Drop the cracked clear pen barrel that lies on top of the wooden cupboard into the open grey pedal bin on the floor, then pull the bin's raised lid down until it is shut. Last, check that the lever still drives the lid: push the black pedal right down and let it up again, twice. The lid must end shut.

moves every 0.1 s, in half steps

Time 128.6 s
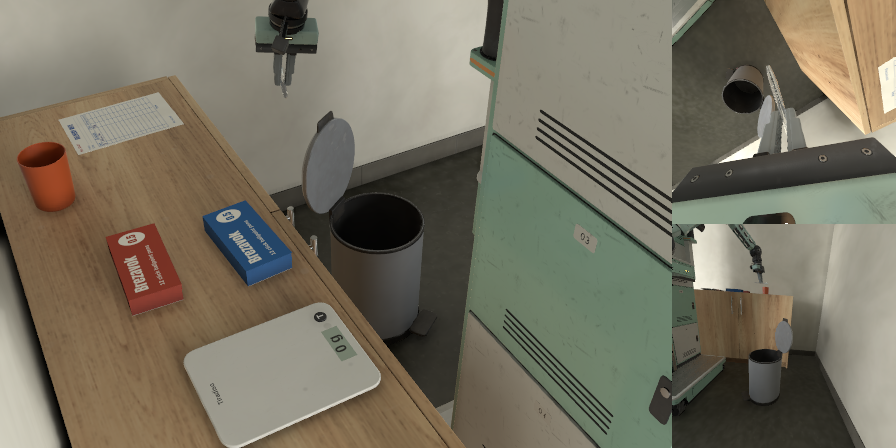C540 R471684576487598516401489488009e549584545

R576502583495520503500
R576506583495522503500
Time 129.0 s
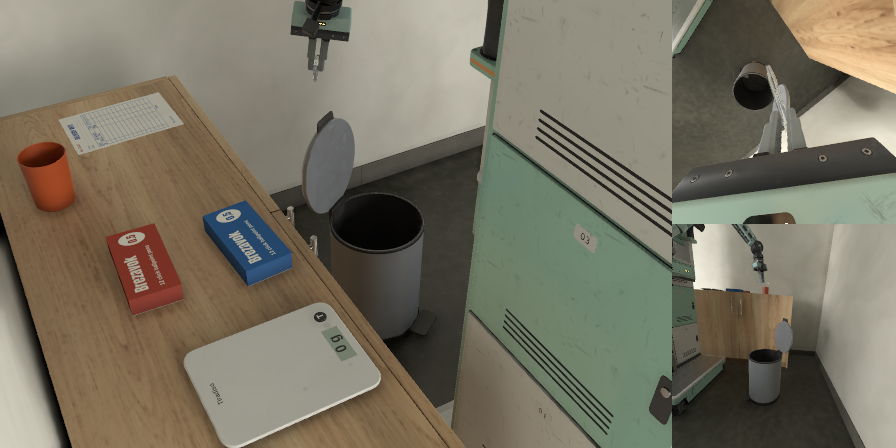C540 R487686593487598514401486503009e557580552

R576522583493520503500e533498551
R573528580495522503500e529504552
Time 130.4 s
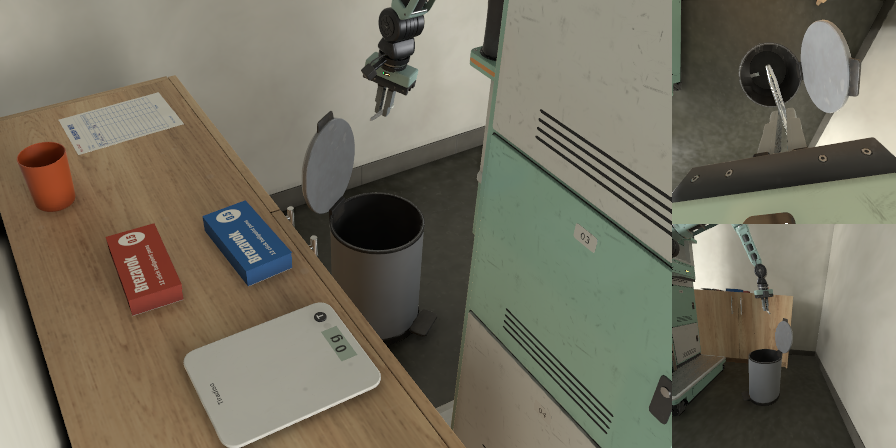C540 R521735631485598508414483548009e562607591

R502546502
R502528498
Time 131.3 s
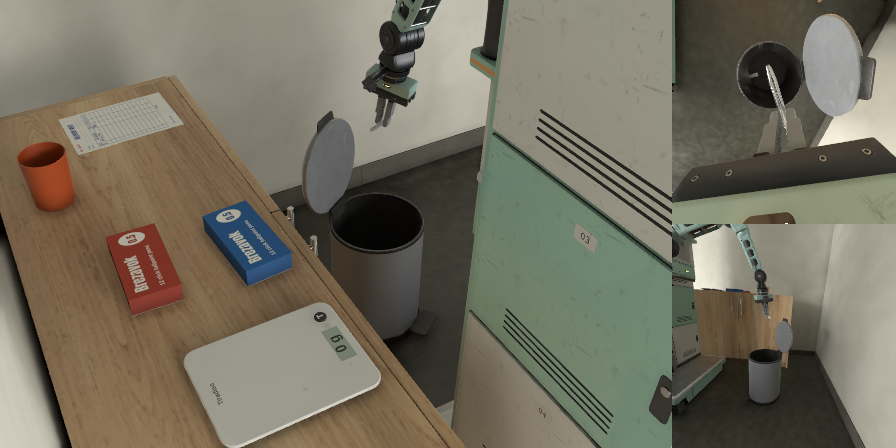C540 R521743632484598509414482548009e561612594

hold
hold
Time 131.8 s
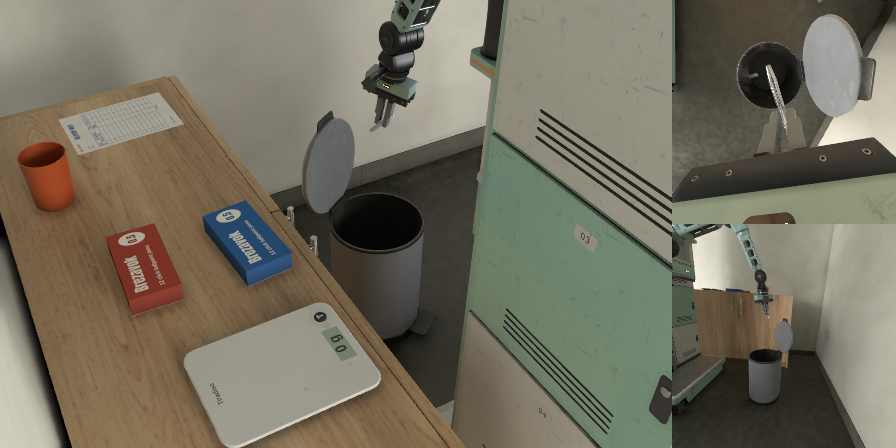C540 R521743631484598509414482548009e560612594

R500514498e502516500
R500522500e500524500
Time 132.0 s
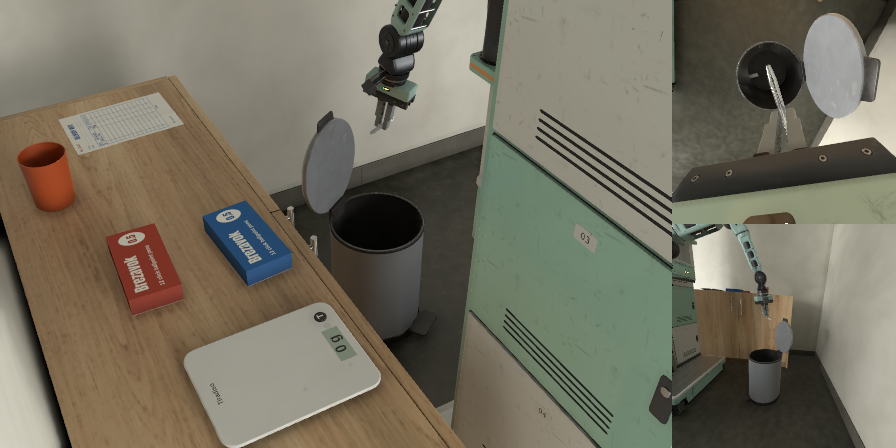C540 R521745631484598509414482548009e561614594

R500528500e500532500
R500538498e500540500
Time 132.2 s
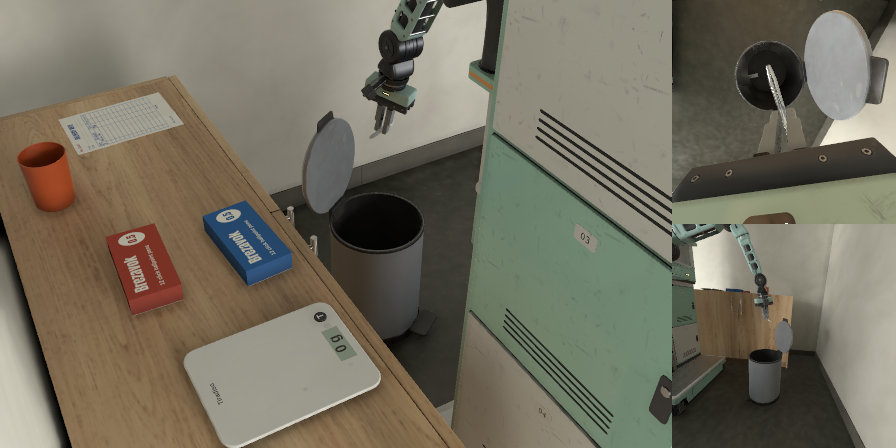C540 R521749632484598509414482548009e561617594

R500546498e500546502
R500550498e497550504
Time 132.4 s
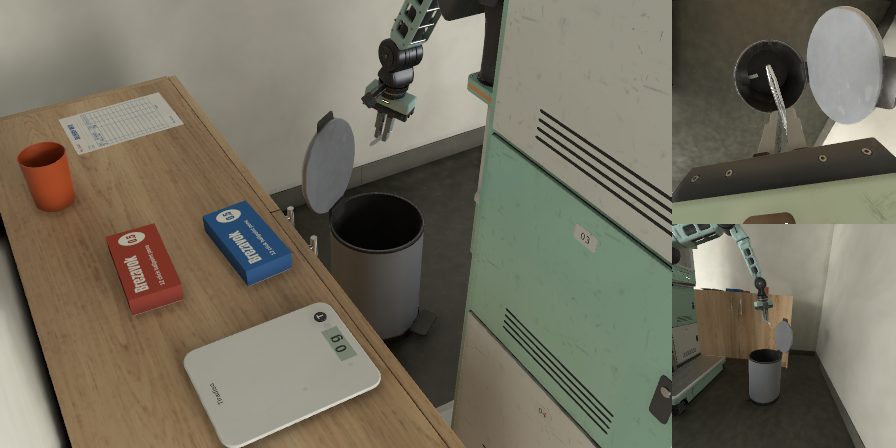C540 R521754632484598509414482548009e560622594

R500544498e498546502
R500542498e500544500
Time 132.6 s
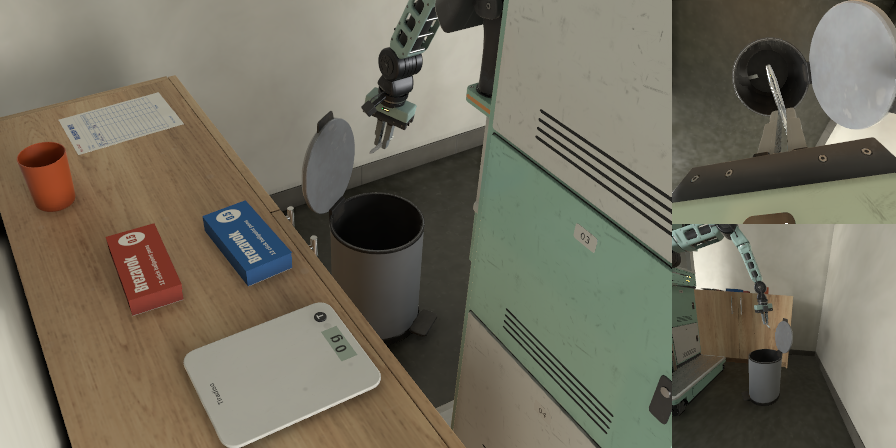C540 R521759631484598509414482548009e560627594

R500540500e500544500
R500540500e500544500
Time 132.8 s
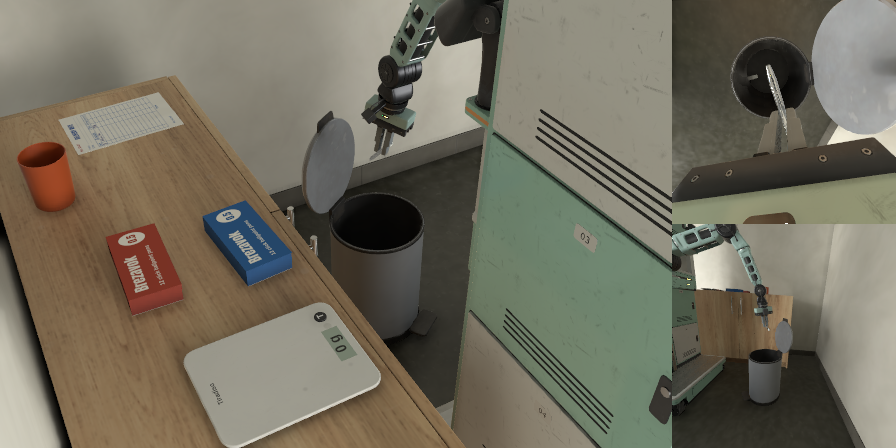C540 R521764632484598509414482548009e560632594

R500540500e500544500
R500544498e500544500
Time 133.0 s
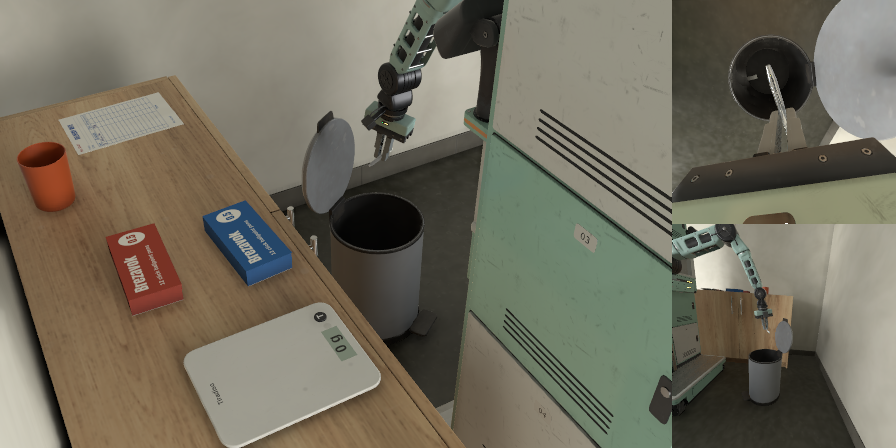C540 R521768632484598509414482548009e560636594

R500540498e500542500
R500538498e500540500
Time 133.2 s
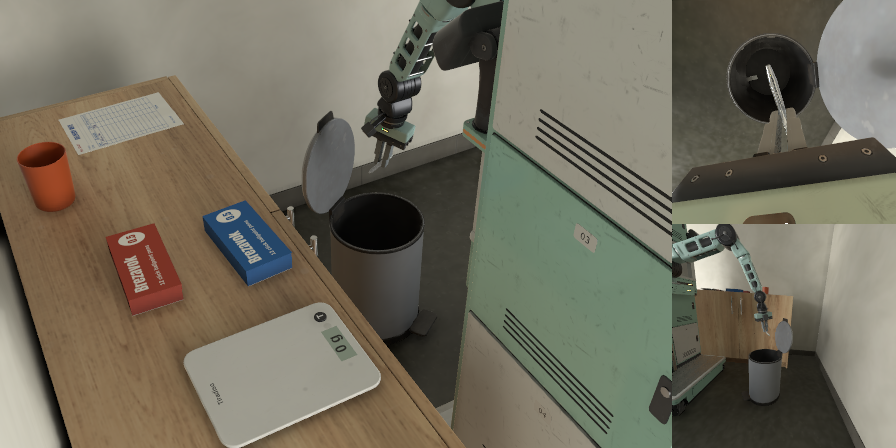C540 R521772632484598509414482548009e560641594

R500536498e500540500
R500538498e500540500
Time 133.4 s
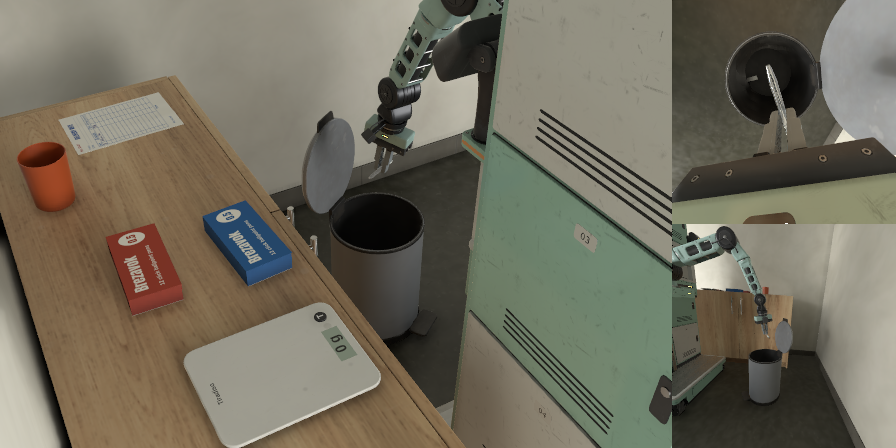C540 R521777631484598509414482548009e560645594

R500538498e500540500
R500538500e500540500
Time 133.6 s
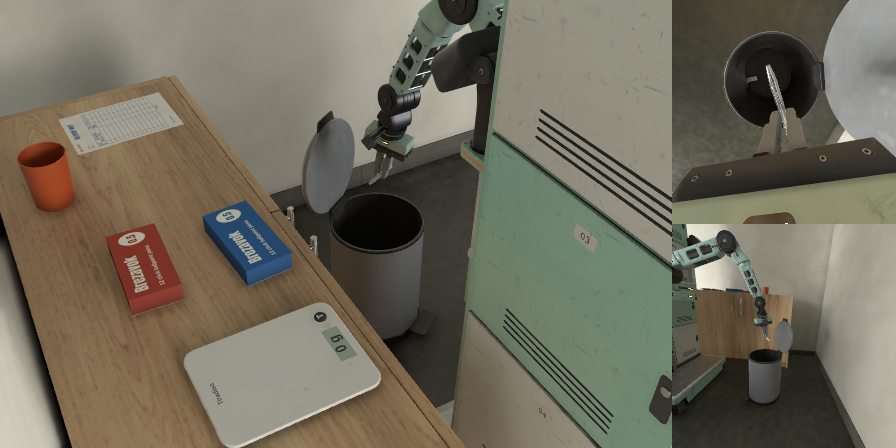C540 R521781631484598509414482548009e560649594

R500538500e500540500
R500536500e500540500
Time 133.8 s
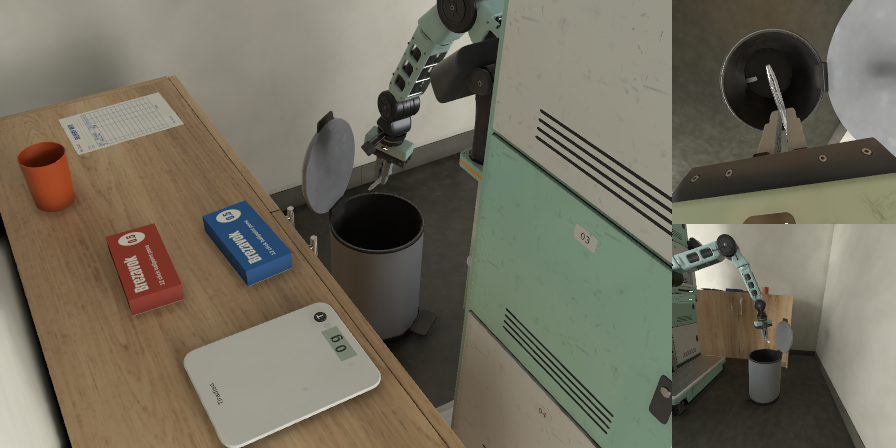C540 R521785632484598509414482548009e560653594

R500538498e500540500
R500536498e500540500
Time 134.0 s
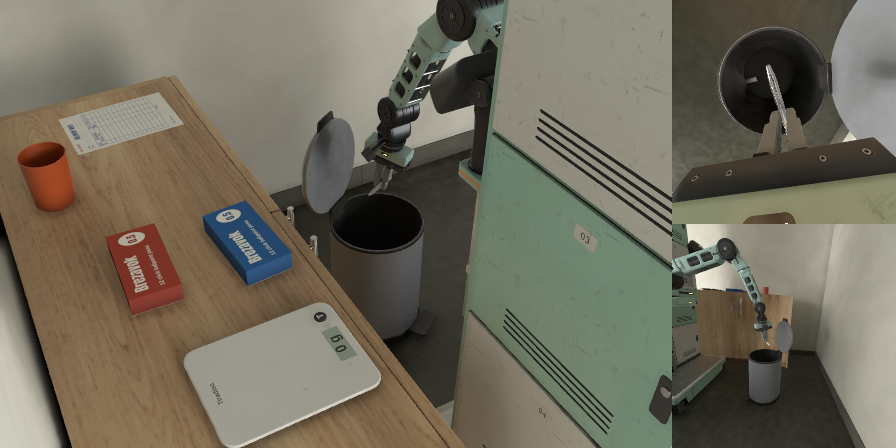C540 R521789632484598509414482548009e560657594

R500536498e500538498
R500538500e500542500
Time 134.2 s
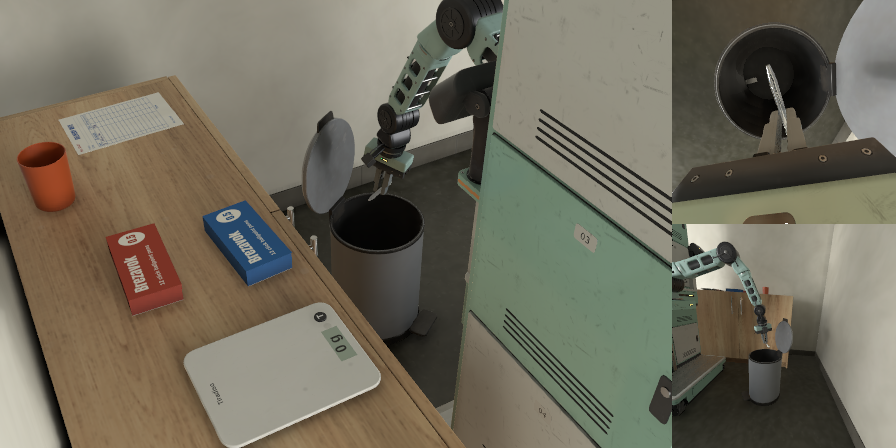C540 R521793631484598509414482548009e560661594

R500542500e500544500
R500540498e500544500
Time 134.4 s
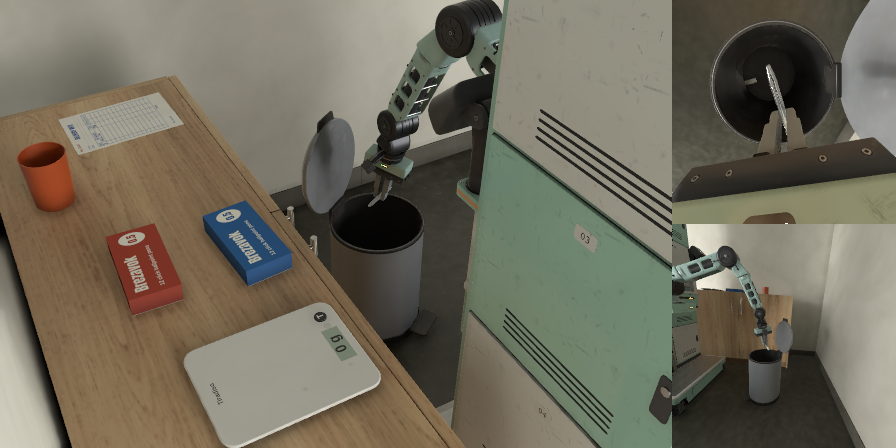C540 R521797632484598509414482548009e560666594

R500542498e500544500
R500540498e500542500
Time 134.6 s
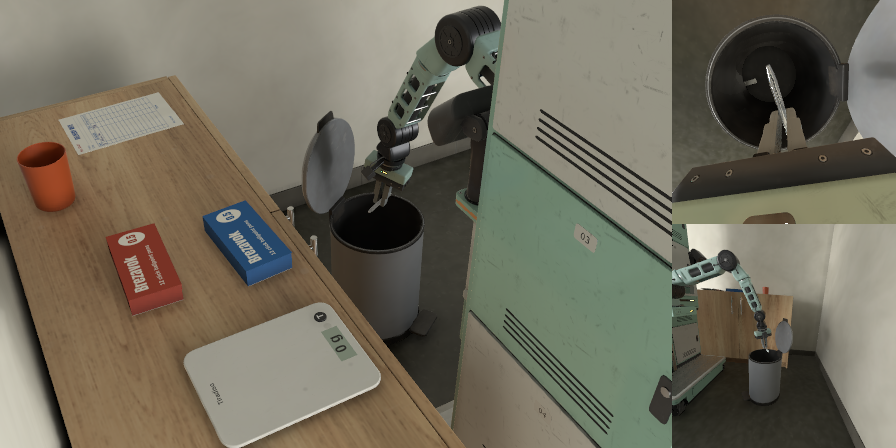C540 R521801631484598509414482548009e560670594

R500540500e500542500
R500540500e500542500
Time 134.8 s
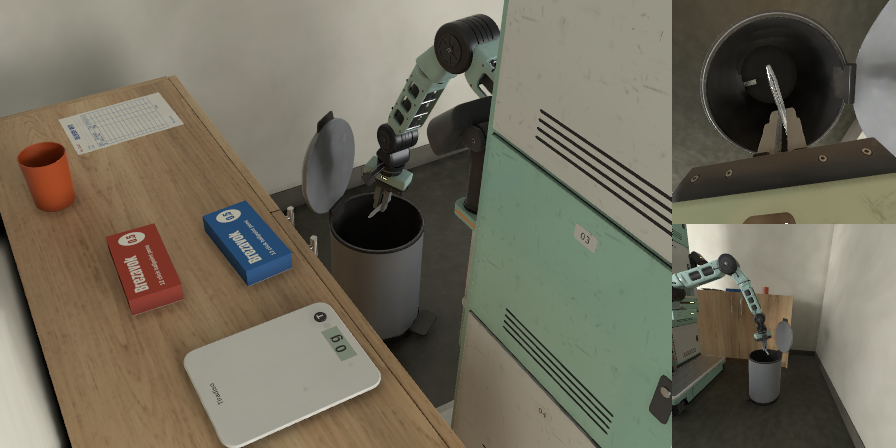C540 R521807632484598509414482548009e560675594

R500540500e500542500
R500538498e500540500
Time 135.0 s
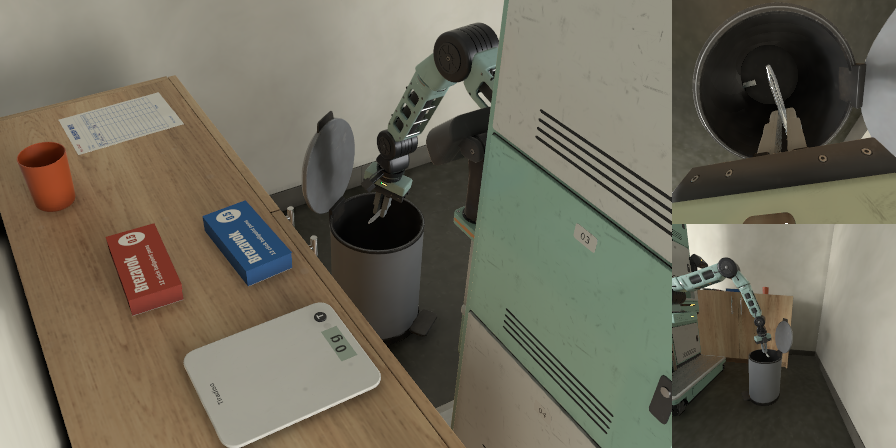C540 R521811632484598509414482548009e560679594

R500536498e500540500
R500530500e502534498
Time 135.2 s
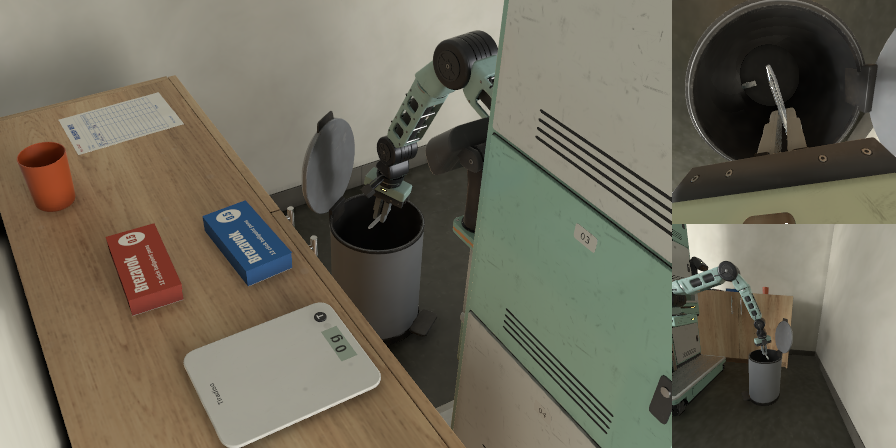C540 R521815631484598509414482548009e560683594

R500522500e503528496
R500514498e503516496
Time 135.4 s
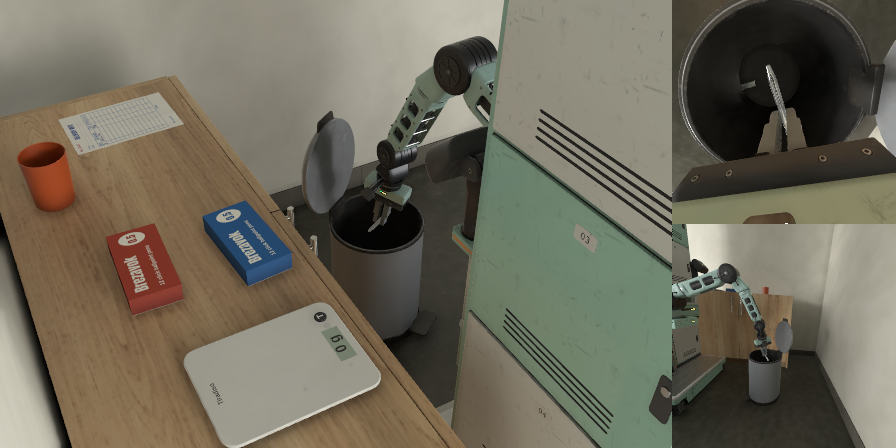C540 R521817632484598509414482548009e561686594

Re500508498
hold
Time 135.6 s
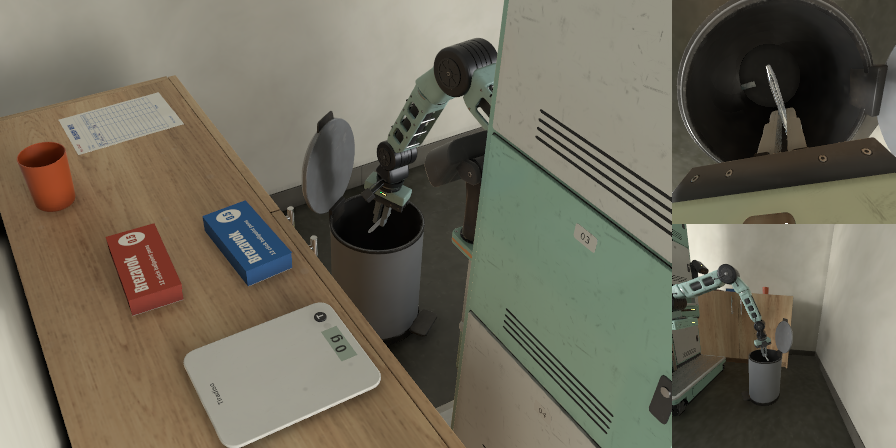C540 R521818631484598509414482548009e561687593

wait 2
R500500500500500500540
R500498500500500500540
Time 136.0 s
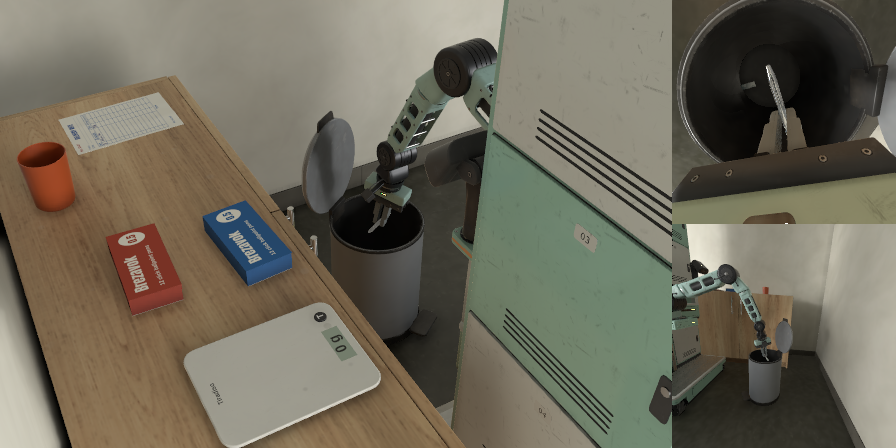C540 R521818631484598509414482548009e561687593

R500498500500500500540
R500498500500500500540
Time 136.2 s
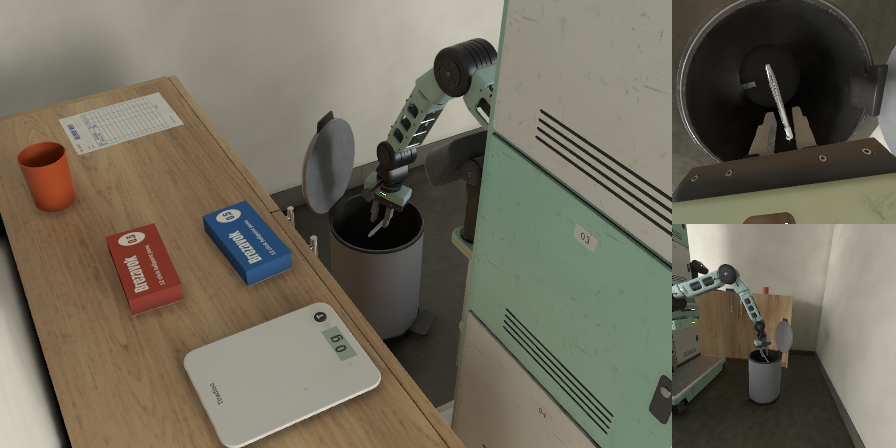C540 R521818631484598509414482548039e561687593

R500500500500500500540
R500498498500500500535
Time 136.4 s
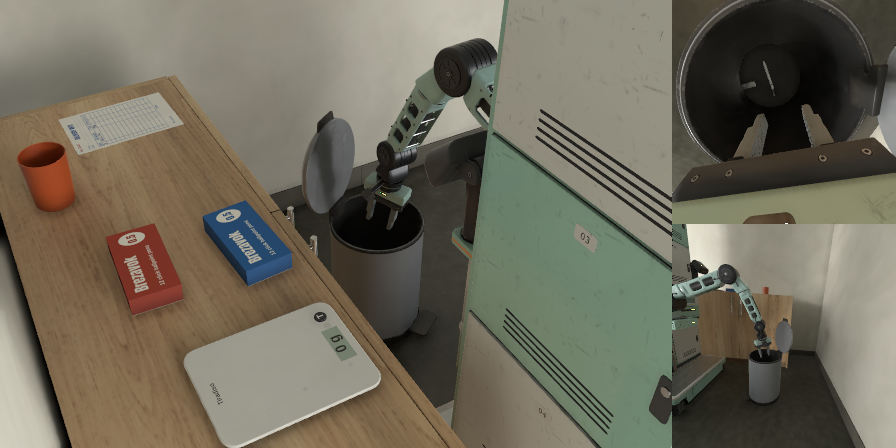C540 R521818632484598509414482548049e561687594

R500498498
hold
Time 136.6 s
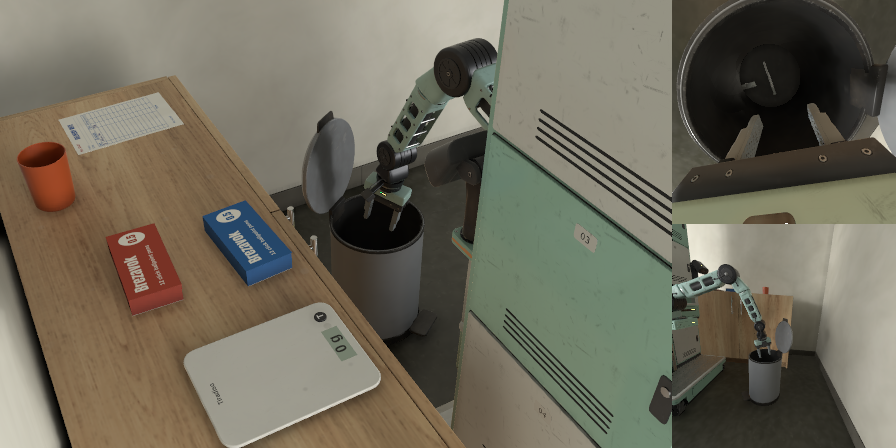C540 R521818631484598508414482548079e561687594

hold
hold
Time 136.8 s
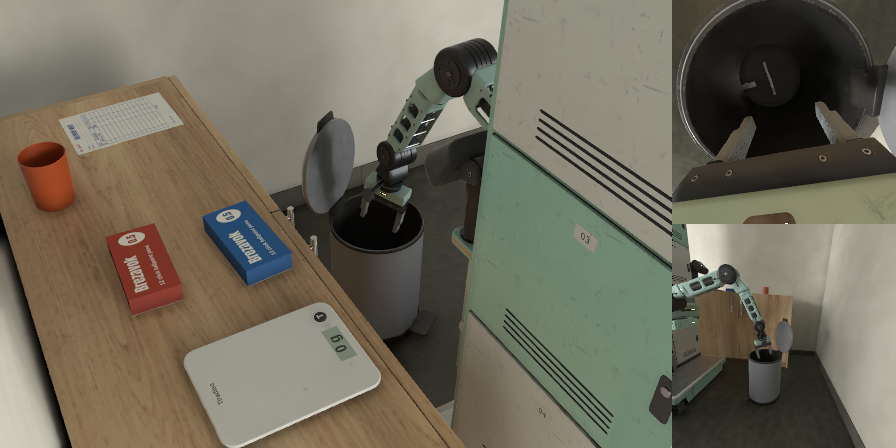C540 R521818631484598508414482548084e561687594

R500490500
R498478502
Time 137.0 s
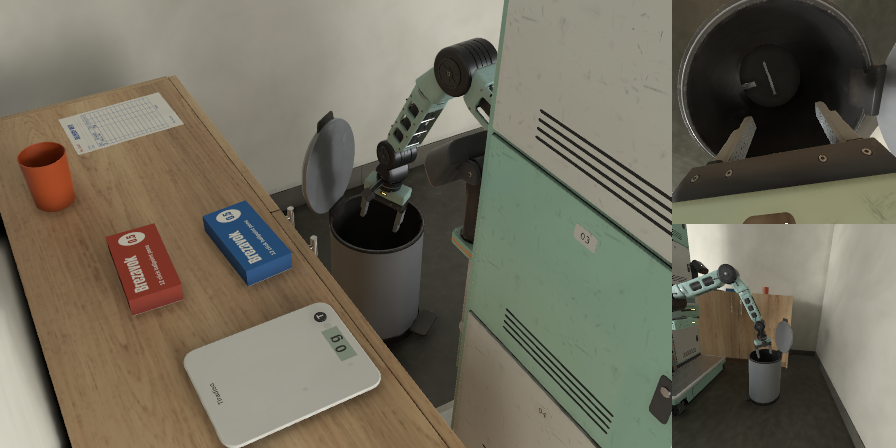C540 R521817632484598508414482548084e561687593

R493454503
R489426504
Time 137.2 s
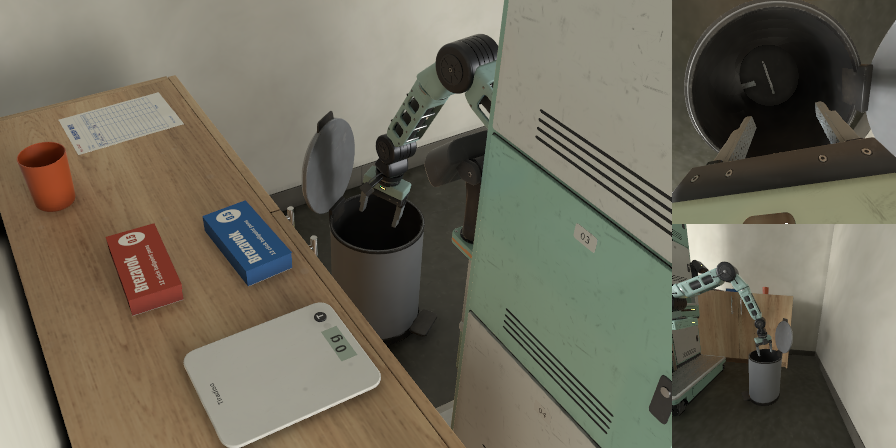C540 R520811632484598509414482548084e561684592

R489406506
R489396506500500498500
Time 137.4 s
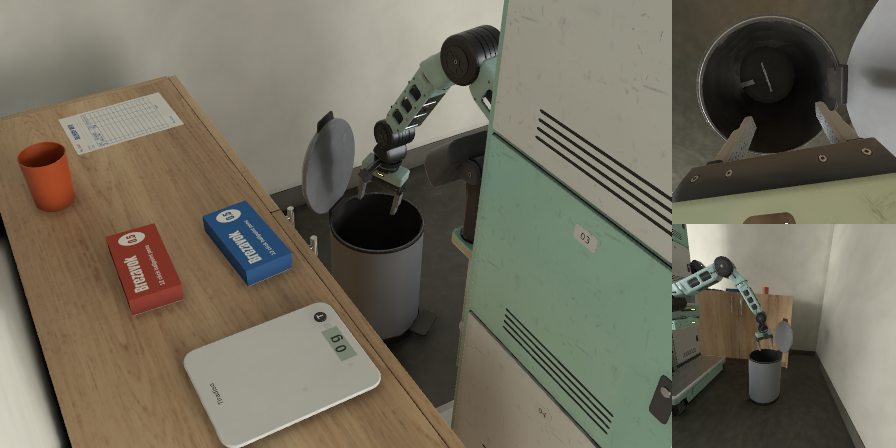C540 R519801633484598509414482548084e563678589

R487396506
R482394507
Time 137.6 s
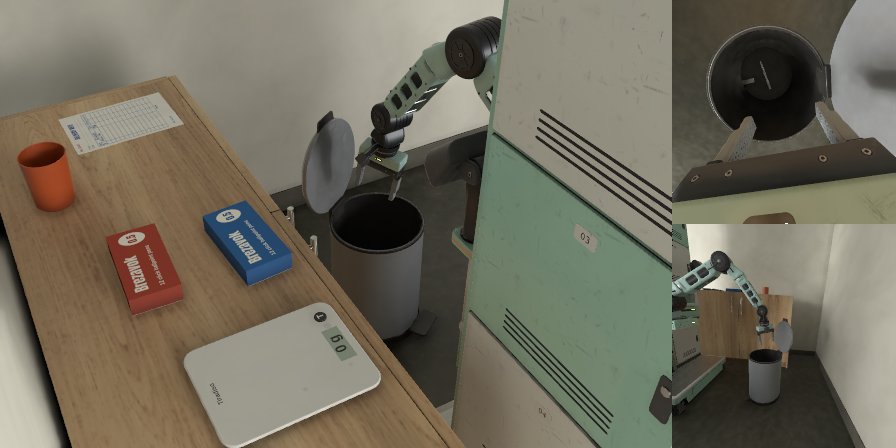C540 R518793633485598509414483548084e564672585

R482398509498500498500
R482396509e517462475
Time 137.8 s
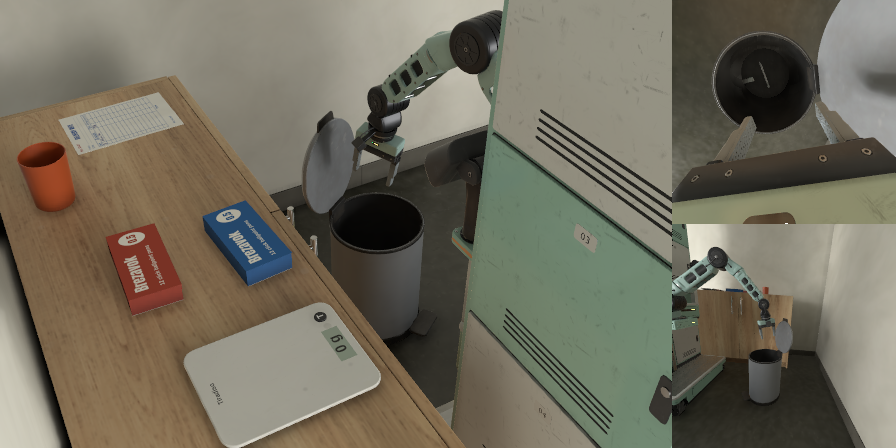C540 R515780634486599508414484548084e566668581

R478394510e516466477
R475396512
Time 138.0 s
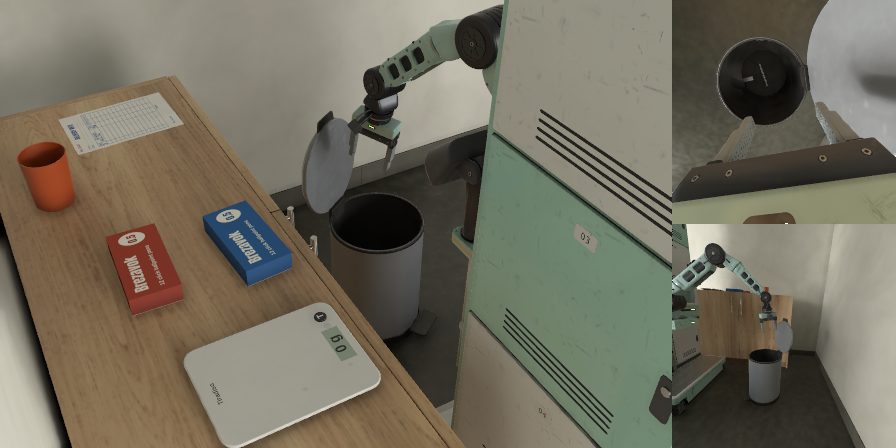C540 R513769636486599508414484548084e568664579

R469400515
R464404518498502498500
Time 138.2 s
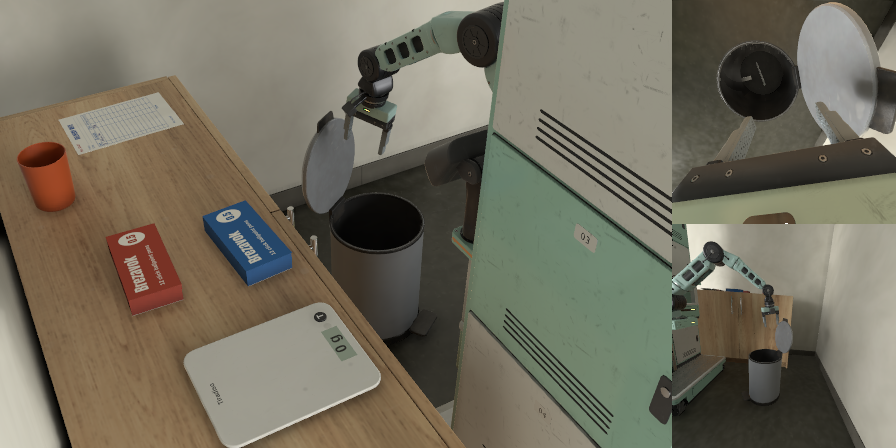C540 R510759637486599508414484548084e568662577

R455410522
R444420528
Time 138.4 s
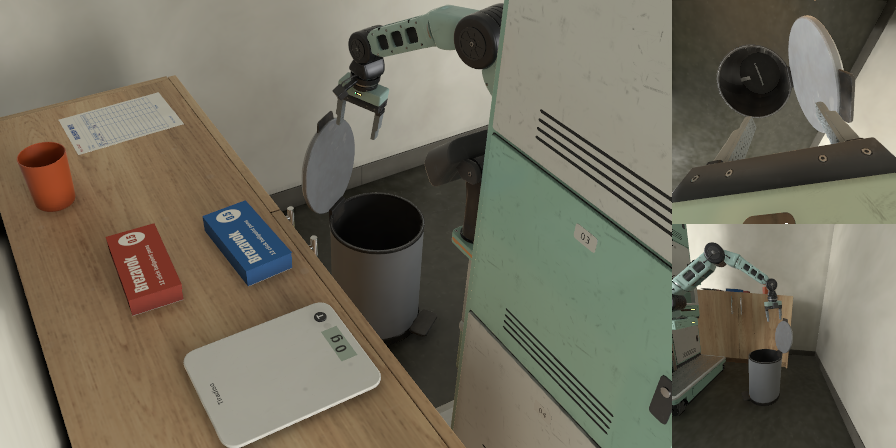C540 R505750640487599507414485549084e567662576

R432444536
R423480541
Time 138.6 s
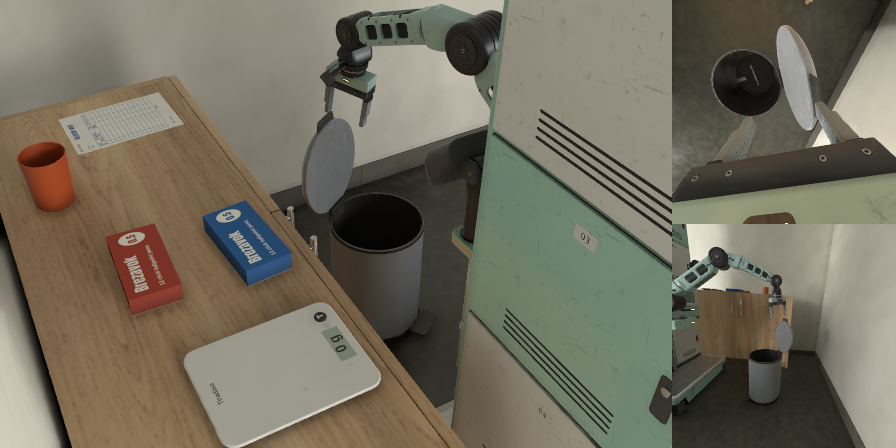C540 R497745644487599507414485549084e563666578

R430518538
R448550527
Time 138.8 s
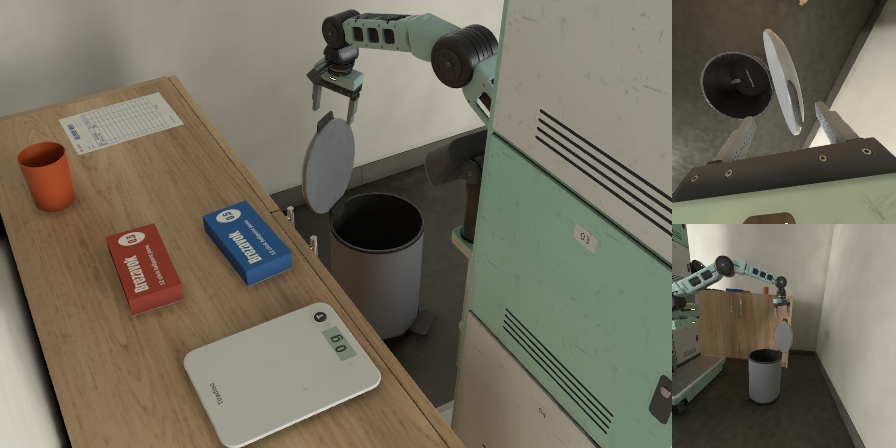C540 R490748648488599507414486549084e558675582

R471556515
R486544508
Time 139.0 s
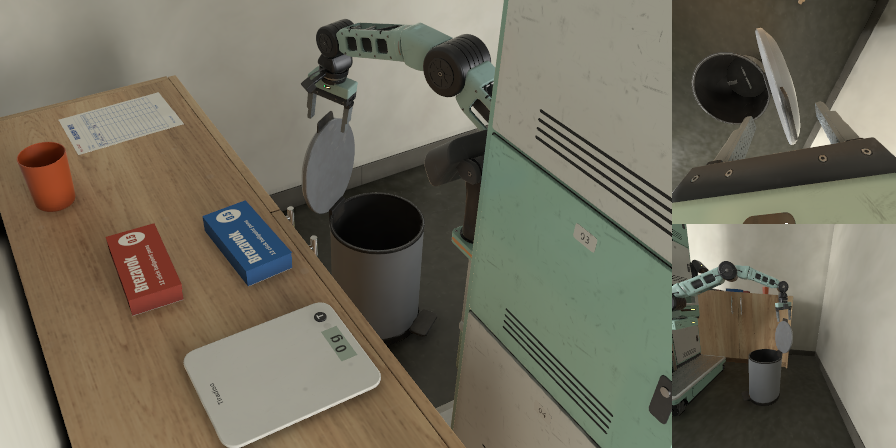C540 R488754649488599507414486549084e554681584

R493522503
R498510500
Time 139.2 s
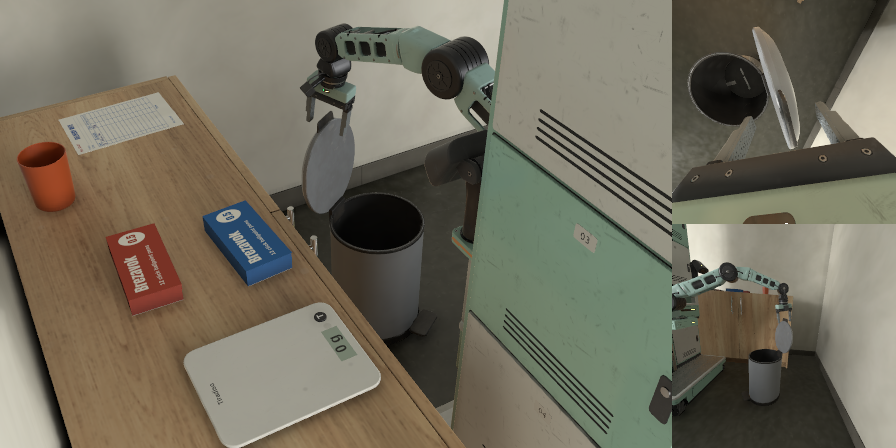C540 R488756649487599507414485549084e554683585

hold
hold
hold
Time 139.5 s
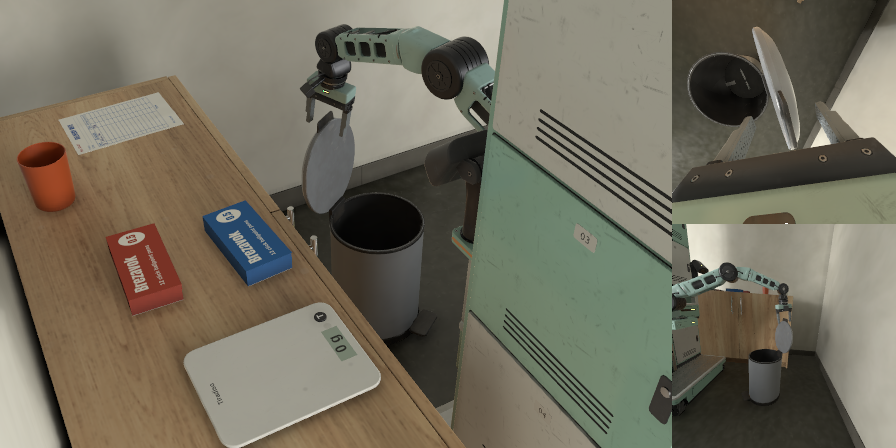C540 R488756649487599507414485549084e554683585

R514498492502500502500
R527500485503500505500
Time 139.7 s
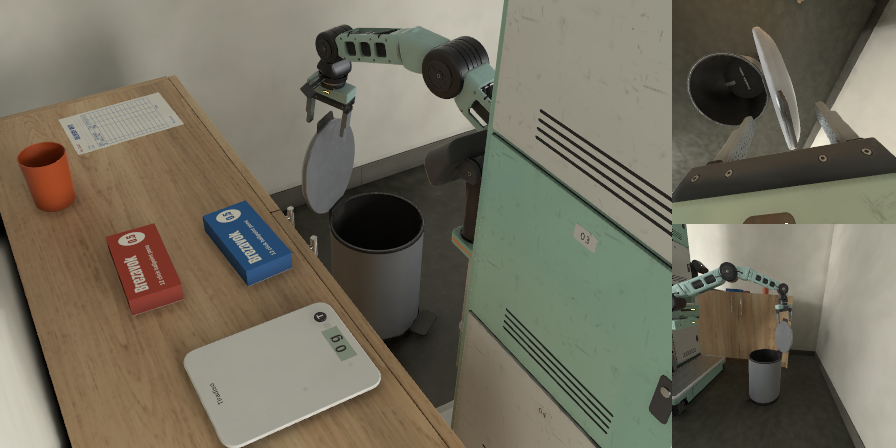C540 R488756649487599508414485549084e554681584

R550504472506500511500
R568508462509500516500
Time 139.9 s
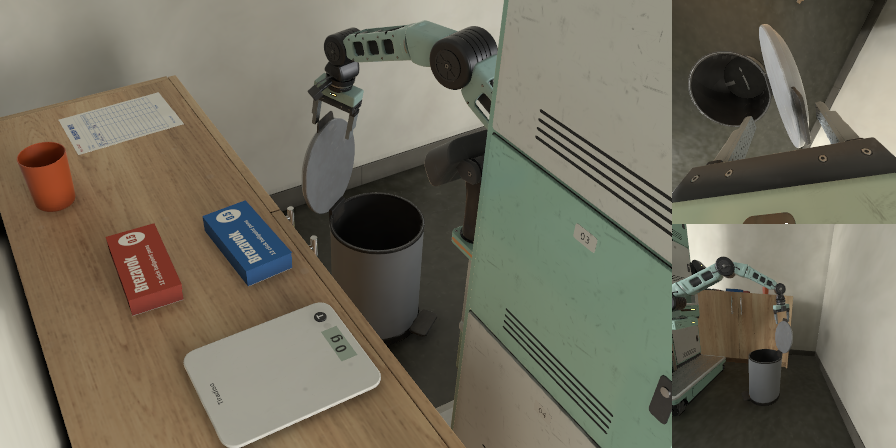C540 R491756647485598509414482548084e559674582

R582514454511500518500
R586524451511498518500
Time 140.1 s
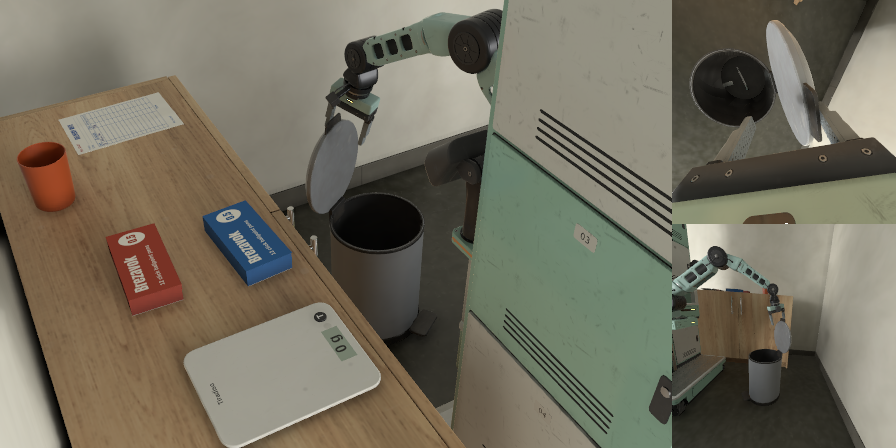C540 R501758642476596514416473547084e567664578

R589536449511500518500
R589548447509500518500
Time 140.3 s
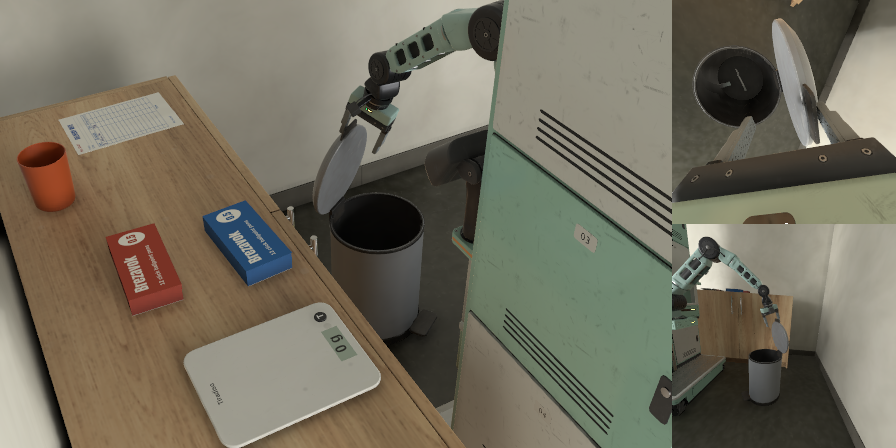C540 R510760637469593518419464545084e575657575

R584558450509500518500
R582568454507500518500
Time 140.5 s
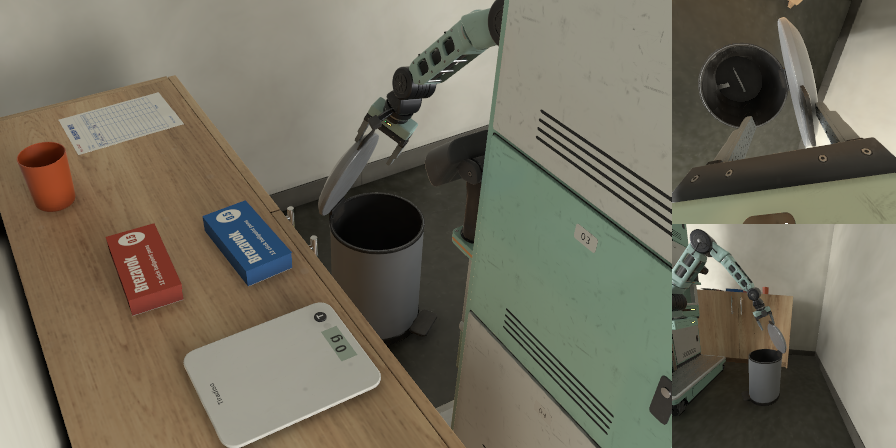C540 R518765632462590522422456543084e584653575

R577578459507500516500
R570584462509500516500
